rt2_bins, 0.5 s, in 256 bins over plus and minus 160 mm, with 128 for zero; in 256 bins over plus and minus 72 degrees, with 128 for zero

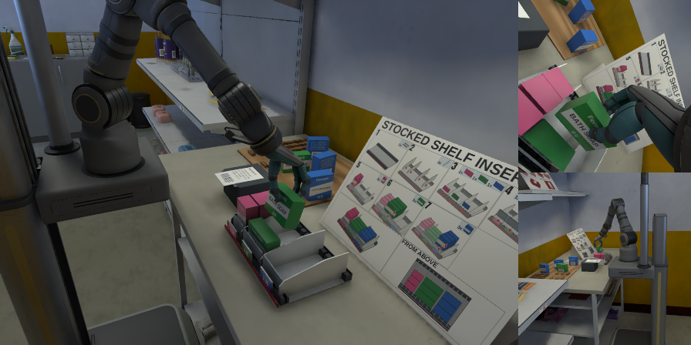R 372 -336 141, -6 -26 -96, 100 1 -7, 29, tips 12 17 105, 17 59 105, 3 59 106. Base. Camera 45 -867 495, 40 81 -44, 90 -43 3

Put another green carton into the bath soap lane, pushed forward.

0 126 127 80 128 128 128 210 128 128 128 128 128 128 128 128 128 128 128 128
